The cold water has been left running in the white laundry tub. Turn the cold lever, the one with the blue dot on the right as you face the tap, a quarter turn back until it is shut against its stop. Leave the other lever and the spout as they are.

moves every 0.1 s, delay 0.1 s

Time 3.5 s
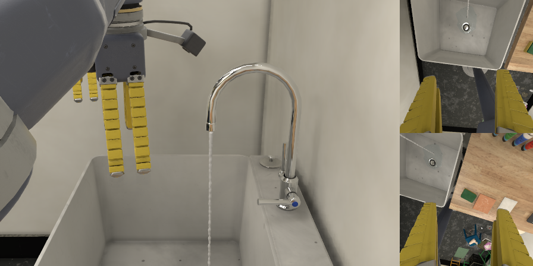C523 R479555372500600500525500403110e470513287 L442564460500600500526500403110e409513540

hold
R500505505500500499500
R502512512501500497485
R504521520502500494500
R505528527502500492465
R505534534502499491500
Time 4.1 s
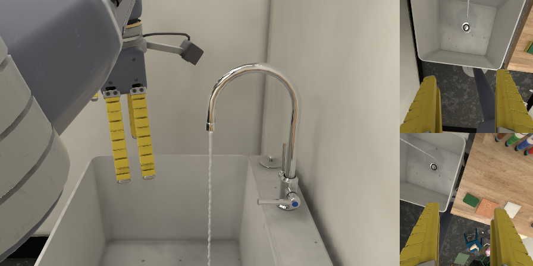C523 R480562378506600502525500403097e473515291 L442564460500600500526500403110e409513540

R506538538503499490463
R507540539504500489500
R508541540504500488469
R510541540504499489500
R511541540504499489465
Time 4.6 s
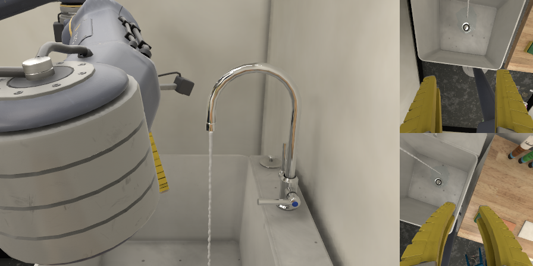C523 R483582398525597506526500403043e483525307 L442564460500600500526500403110e409513540

R513541539504500488500e512528537
R514540538503500488476e510529537
R517540537503500488500e507525536
R519539537504499488500e506513537
R522539536504499489500e505502538
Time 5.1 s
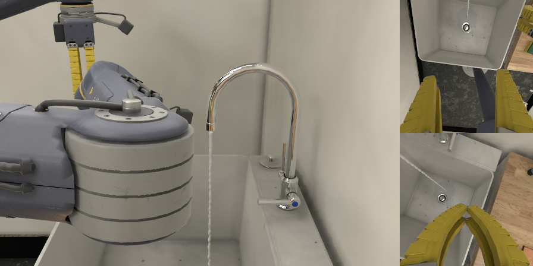C523 R491605419543589512526500404000e489539328 L442564460500600500526500403110e409513540

R526538534504499489500e503497540
R530536532503500488500e502495542
R534534530503500488500e500485549
R536532526503499489500e497476553
R537527522503499490500e494474554
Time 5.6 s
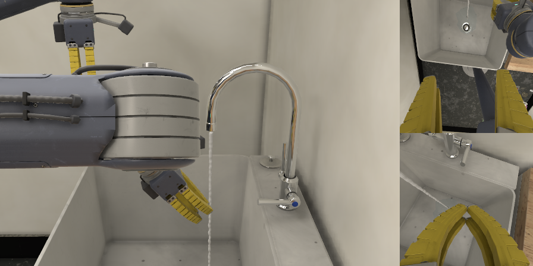C523 R506624437561578517527500404000e490537351 L442564460500600500526500403110e409513540

R534521516503500491500e491478550
R531516512503500493500e490483544
R526511508502500494500e490489535
R520507506501500496500e492493526
R512504503500500498500e495496517
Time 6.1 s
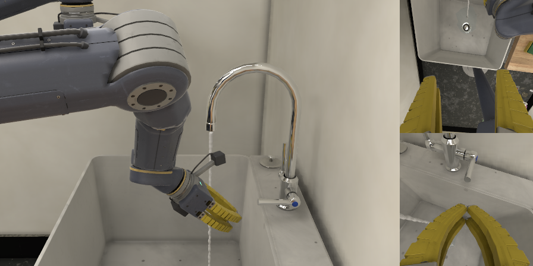C523 R521635444570568520528500404000e485528376 L442564460500600500526500403110e409513540

R506501501500500499500e497497507
hold
hold
hold
R505500502
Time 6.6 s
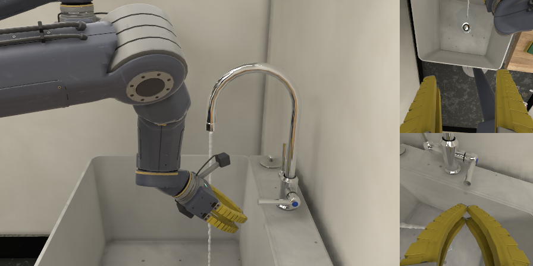C523 R524635445571567521528500404000e484527381 L442564460500600500526500403110e409513540

R511501504e503509494
R515502506e504516489
R518502505500500499500e505518488
R518501505e504517489
R516499505e502511493
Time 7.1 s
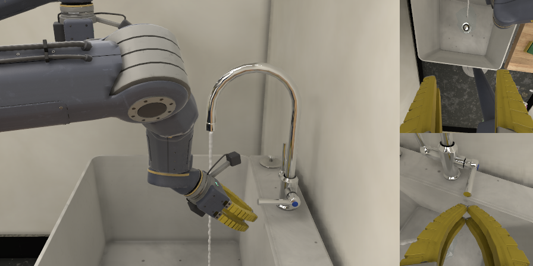C523 R531636447572567520528500404000e485532377 L442564460500600500526500403110e409513540

R513495503
R509492503
R506488502501500499500
R503486500
R503483500
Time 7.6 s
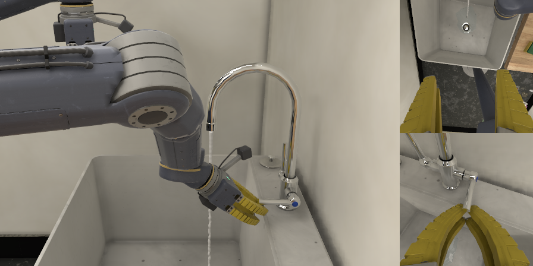C523 R536632449572566521528500404000e486533375 L442564460500600500526500403110e409513540

R504480499
R506480499500500499500
R508480499
R511481499
R513481500501500499500
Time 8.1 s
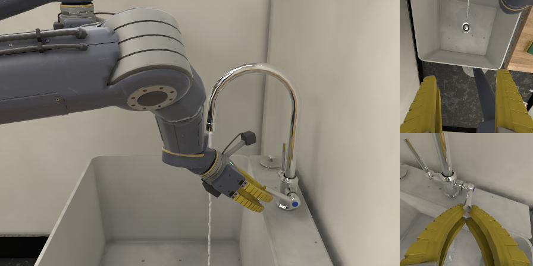C523 R538623449572566521528500404000e486527374 L442564460500600500526500403110e409513540

R515483500
R516485500
R518487500
R518488500500500499500
R518491500
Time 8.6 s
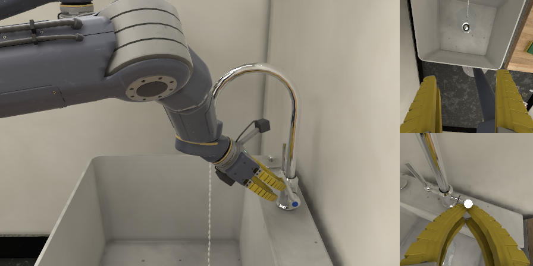C523 R545617449573565521528500404000e486523372 L442564460500600500526500403110e409513540

R516493500e502505496
R514495501e502509494
R512497500e502508495
R509498500e501505498
R507498500
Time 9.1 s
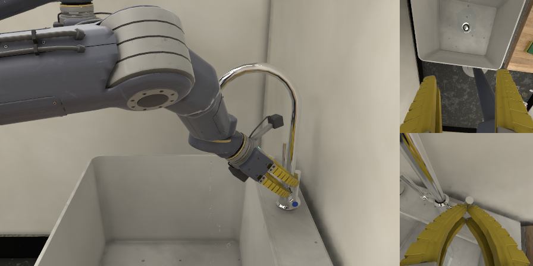C523 R552615449573565521528500404000e487525370 L442564460500600500526500403110e409513540

hold
R505498501
hold
hold
R497498498
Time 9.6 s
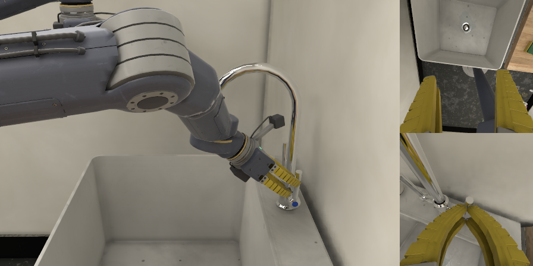C523 R552615449573565521528500404000e487526370 L442564460500600500526500403110e409513540

R487498495500500499525
R475499490500500500500
R466499486500500501540
R459498480500500502540
R455497476499500502540
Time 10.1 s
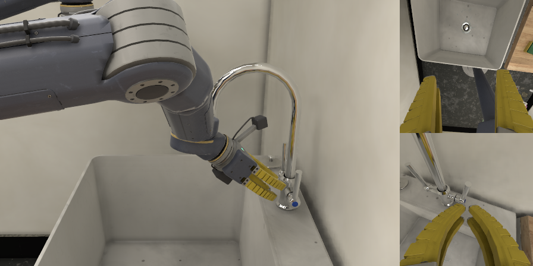C523 R543614445573565522528500404006e487522366 L442564460500600500526500403110e409513540

R456497475499501501540
R461497476499501501540e498481490
R468497479499500502540e494473503
R477498484500500502540e490467515
R488499492500500501537e492477515
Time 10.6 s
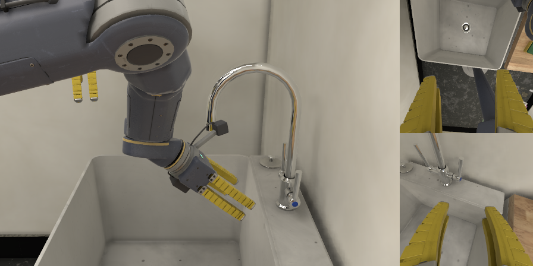C523 R522612433572566521528500404073e486511360 L442564460500600500526500403110e409513540

R496500496
hold
hold
hold
hold
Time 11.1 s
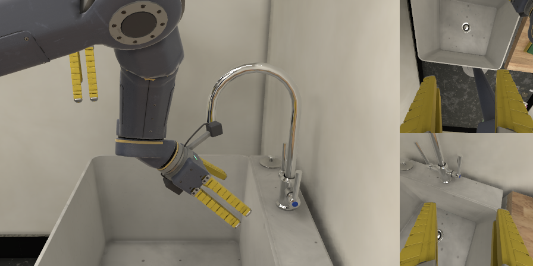C523 R519611430571567521528500404110e484505364 L442564460500600500526500403110e409513540

hold
hold
hold
hold
hold
